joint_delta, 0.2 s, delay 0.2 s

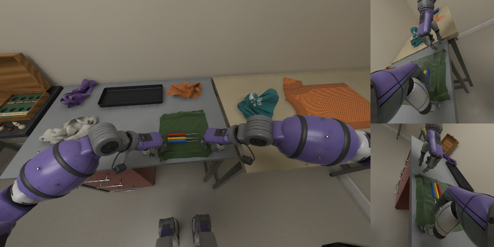R joints 65 66 -78 128 51 -41 8, 348 -129 853, 0 0 -100, 52 85 0, 13, tips 15 26 123, 15 65 124, 6 44 72, -10 40 64. L joints 38 49 -43 127 53 -62 -11, 348 92 853, 0 0 -100, -43 90 0, 14, tips 15 -26 124, 16 -67 125, 7 -44 75, -10 -40 66. Torso joints 465. Base. Head -5 55. Camera 142 -6 1342, 57 -5 -82, -9 -100 0

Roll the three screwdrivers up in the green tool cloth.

R562468429443663525256504t500498501i500504501m500500502r500500502 L533482459451576505362501t500501500i500500500m500500499r500500499
